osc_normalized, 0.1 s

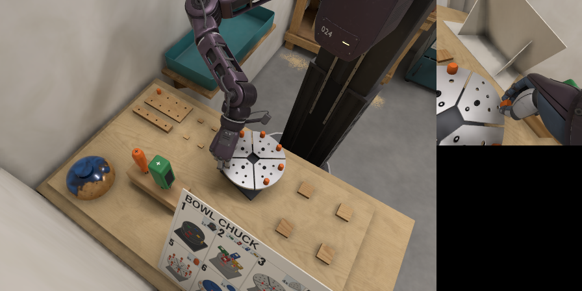R 513 12 144, 0 0 -100, 91 42 0, 9, tips 13 28 105, 20 49 106, 5 50 105, -8 35 48, -18 35 44. Base. Camera 782 266 854, -35 -38 -86, -75 66 2

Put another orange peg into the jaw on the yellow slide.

[-0.005, 0.004, -0.016, 0.000, 0.000, 0.000, 1.00, 0.000, 0.000, 0.000, 0.000, 0.000, 0.000, 0.000, 0.000, 0.000, 0.000, 0.000, 0.000, 0.000, 0.000, 0.000, 0.000, 0.000, 0.000]
